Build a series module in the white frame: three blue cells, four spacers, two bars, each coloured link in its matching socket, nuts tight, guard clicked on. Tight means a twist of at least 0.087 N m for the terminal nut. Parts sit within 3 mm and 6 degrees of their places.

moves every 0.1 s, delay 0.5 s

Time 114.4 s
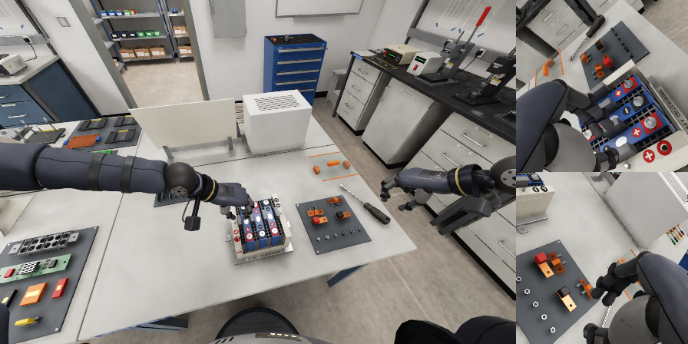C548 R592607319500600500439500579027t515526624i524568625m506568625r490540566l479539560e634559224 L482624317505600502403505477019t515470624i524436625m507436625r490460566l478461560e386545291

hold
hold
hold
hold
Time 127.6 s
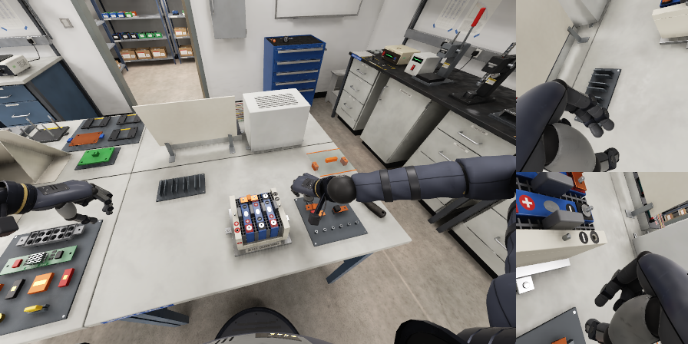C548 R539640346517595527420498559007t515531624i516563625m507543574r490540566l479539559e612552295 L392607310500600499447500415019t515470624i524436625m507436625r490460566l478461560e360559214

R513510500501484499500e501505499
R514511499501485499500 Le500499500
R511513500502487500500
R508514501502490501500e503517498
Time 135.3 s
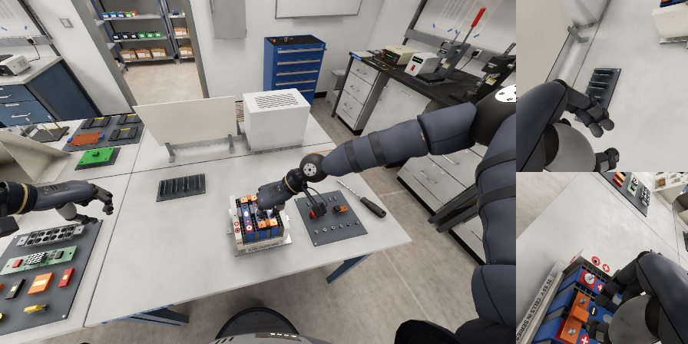C548 R505628321496600503402496483007t515532624i516563625m507544565r490540558l478540553e591534308 L392607310500600499447500415019t515470624i524436625m507436625r490460566l478461560e360559214

Rm500501502r500500502l500500502
R499498500500501501500r500500502
R497495502500502503500
R494491504500504506500
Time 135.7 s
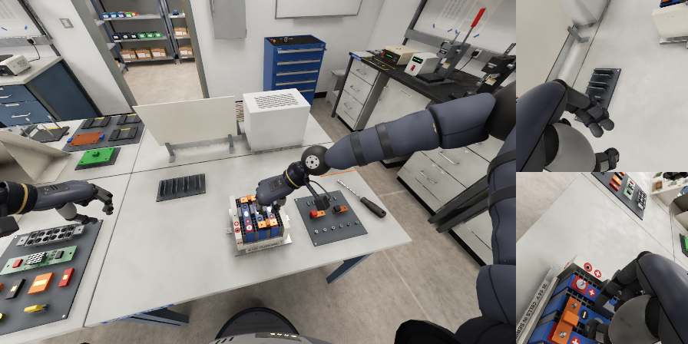C548 R505623321496600503401496483007t515531624i515563626m506543572r490540563l479539557e592531307 L392607310500600499447500415019t515470624i524436625m507436625r490460566l478461560e360559214

R491486506501506509500e507501496
R489480510501509512500e510499494
R488475514501511514500e511500493
R489471519502514515500e512502492
R491468524503517516500e515502490
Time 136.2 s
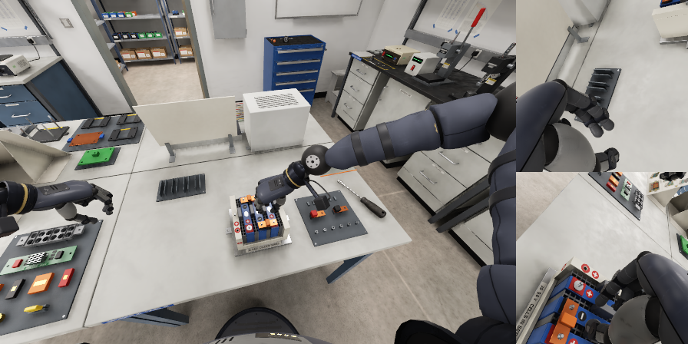C548 R504622322494600503401494485008t515531624i515563626m506544574r490540566l478539559e593531306 L392607310500600499447500415019t515470624i524436625m507436625r490460566l478461560e360559214

R497466528503520516500e517502488
R505465533503523515500
R513465535503525513500e519503485
R521469535502527510500e518504485
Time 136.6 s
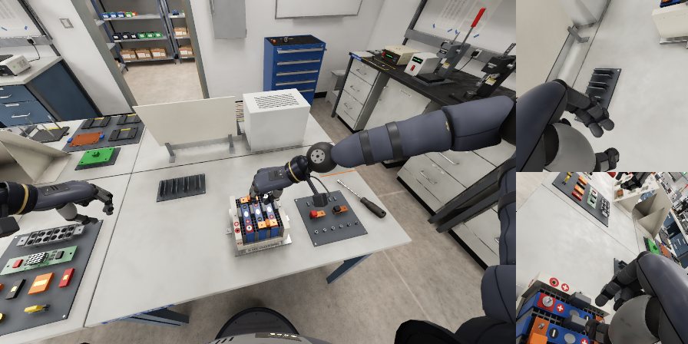C548 R498614326477597506403478497008t515531624i515563626m506544574r490540566l478539559e597532304 L392607310500600499447500415019t515470624i524436625m507436625r490460566l478461560e360559214

R529475534501529507500e519505484
R537481530498529504500e518504483
R543488524495528502500e517503482
R546494516493526499500e516504482
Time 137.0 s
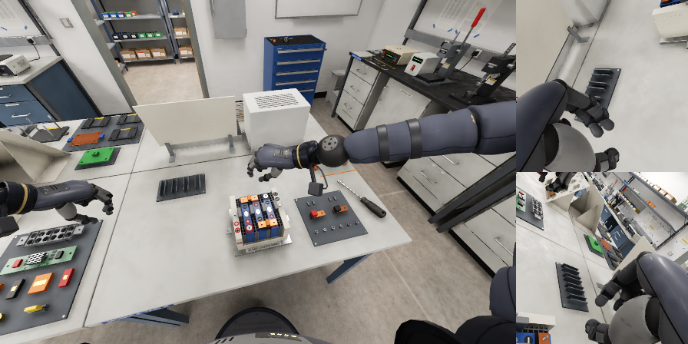C548 R497598339460589520414456524008t515531624i515563626m506544574r490540566l478539559e604532299 L392607310500600499447500415019t515470624i524436625m507436625r490460566l478461560e360559214

R547501507491524496500e516506482
R545505498488522495500e514505483
R542509491486518494500e511504484
R537511485485515493500e512503484
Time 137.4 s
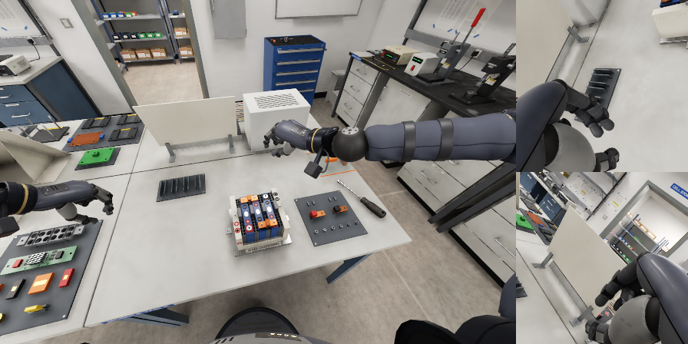C548 R509587355463585538437447556008t515531624i515563626m506544574r490540566l478539559e612533292 L392607310500600499447500415019t515470624i524436625m507436625r490460566l478461560e360559214

R532511480484512493500e510504486
R527510478484508494500e508503487
R521509477486506495500e507503489
R516507479488504496500
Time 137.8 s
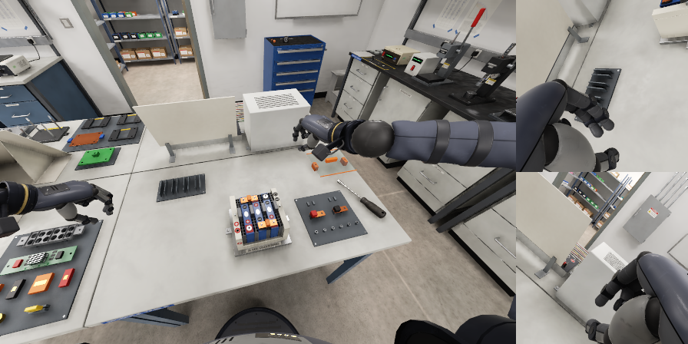C548 R530587358480591537461458582008t515531624i515563626m506544574r490540566l478539559e619536283 L392607310500600499447500415019t515470624i524436625m507436625r490460566l478461560e360559214

R512505483490503497500
R508503487492502498500
R504502492
R502501497498500499500
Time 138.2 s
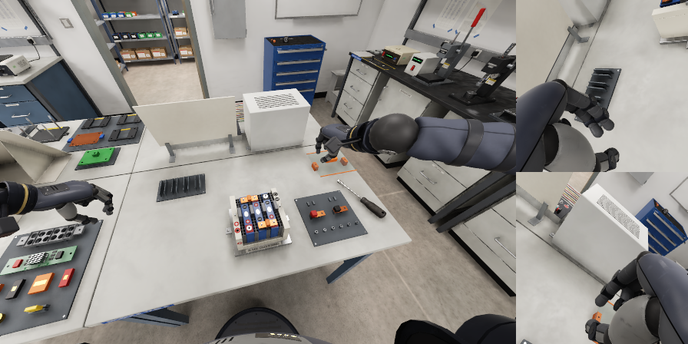C548 R546592349494598517474482595008t515531624i515563626m506544574r490540566l478539559e624537276 L392607310500600499447500415019t515470624i524436625m507436625r490460566l478461560e360559214

hold
hold
hold
R499510500t500493500i500507500
